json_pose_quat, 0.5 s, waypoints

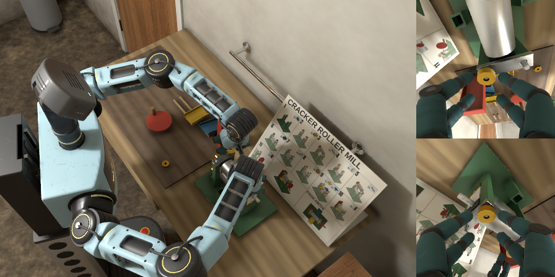R 506 -143 1018, 15 30 -94, -90 43 0, 34, tips 18 -25 131, 19 25 131, -19 25 131, -19 -25 131. L 500 9 1017, -2 34 -94, -100 -4 1, 34, tips 19 25 131, 19 -25 131, -19 -25 131, -19 25 131. Base. Camera 244 -688 2119, 15 55 -82, 96 -26 -1
{"right": {"position": [0.506, -0.143, 1.018], "rotation": [0.145, -0.526, 0.833, 0.090], "gripper": 0.034, "thumb": [0.018, -0.025, 0.131], "index": [0.019, 0.025, 0.131], "middle": [-0.019, 0.025, 0.131], "ring": [-0.019, -0.025, 0.131]}, "left": {"position": [0.500, 0.009, 1.017], "rotation": [0.116, -0.710, 0.684, 0.125], "gripper": 0.034, "thumb": [0.019, 0.025, 0.131], "index": [0.019, -0.025, 0.131], "middle": [-0.019, -0.025, 0.131], "ring": [-0.019, 0.025, 0.131]}, "base": [0.000, 0.000, 0.000]}

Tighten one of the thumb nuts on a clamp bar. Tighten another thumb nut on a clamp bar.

{"right": {"position": [0.489, -0.144, 1.019], "rotation": [0.075, -0.898, 0.405, 0.157], "index": [0.019, 0.026, 0.131], "middle": [-0.019, 0.024, 0.131]}, "left": {"position": [0.487, -0.001, 1.017], "rotation": [0.026, -0.971, 0.162, 0.172], "thumb": [0.019, 0.026, 0.131], "middle": [-0.019, -0.024, 0.131]}}
